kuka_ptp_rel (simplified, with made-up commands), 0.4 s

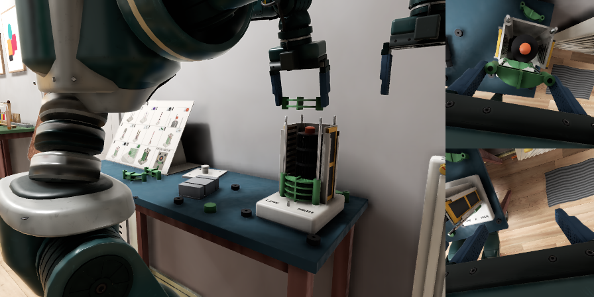R joints 121 70 -113 100 -79 95 -157, 432 -388 300, 0 0 -100, 10 -99 0, 108. L joints 107 -16 -95 80 -88 86 101, 385 -170 277, 28 3 -96, 9 -100 -1, 99. Torso joints 398. Base. Camera -184 -520 285, 67 72 -18, 73 -68 0

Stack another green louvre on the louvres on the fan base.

R: PTP_REL {A1 0.06, A2 0.09, A3 0.05, A4 0.07, A5 0.04, A6 0.07, A7 0.00}
L: PTP_REL {A1 -0.25, A2 -1.20, A3 -0.32, A4 -1.08, A5 -0.36, A6 -0.28, A7 0.33}
L: GRIP(96.3)
